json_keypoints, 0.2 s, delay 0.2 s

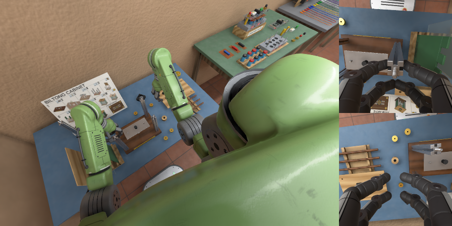R 474 -250 1057, 0 0 -100, 7 100 0, 15, tips 18 -16 147, 18 15 146, -18 15 146, -18 -15 146. L 440 79 998, 0 -3 -100, -6 100 -3, 16, tips 18 16 146, 18 -16 146, -18 -5 142, -18 5 142. Base. Camera 87 -37 1672, 39 -26 -88, -56 -83 0
{"right": {"points": [474.3, -249.4, 1176.8, 472.9, -267.2, 1056.8, 475.2, -232.3, 1056.7], "thumb": [18.3, -15.5, 146.5], "index": [18.4, 15.4, 146.2], "middle": [-18.4, 15.4, 146.2], "ring": [-18.4, -15.0, 146.4]}, "left": {"points": [440.1, 82.4, 1118.0, 438.6, 97.0, 997.6, 440.7, 61.2, 998.5], "thumb": [18.4, 15.8, 145.7], "index": [18.4, -16.1, 145.6], "middle": [-18.4, -4.9, 142.3], "ring": [-18.4, 4.8, 142.3]}, "base": [0.0, 0.0, 0.000]}

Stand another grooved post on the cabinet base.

{"right": {"points": [473.8, -249.4, 1177.0, 472.4, -267.0, 1057.1, 474.7, -232.4, 1057.0], "thumb": [18.3, -14.8, 146.9], "index": [18.4, 15.5, 146.2], "middle": [-18.4, 15.7, 146.3], "ring": [-18.4, -15.4, 146.5]}, "left": {"points": [440.3, 82.0, 1111.3, 439.6, 89.1, 991.1, 440.8, 68.3, 991.6], "thumb": [18.4, -10.2, 132.7], "index": [18.4, 20.8, 124.5], "middle": [-18.4, 20.1, 126.3], "ring": [-18.4, -19.2, 126.3]}, "base": [0.1, -0.1, 0.000]}
